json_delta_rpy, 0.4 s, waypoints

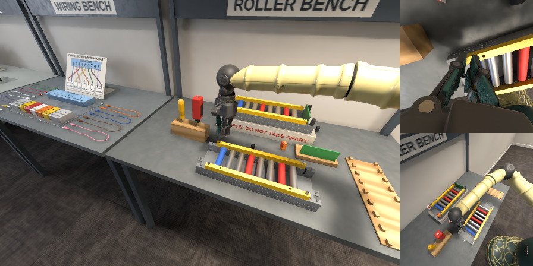R 706 66 119, -4 -1 -100, -68 -73 3, 10. Base. Camera 134 22 541, 77 20 -61, 25 -97 0

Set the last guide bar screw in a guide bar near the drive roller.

{"arm": {"position": {"x": 0.3, "y": -0.4, "z": -5.2}, "rotation": {"roll": 0.2, "pitch": -1.0, "yaw": 0.0}, "grip": 0.07}}
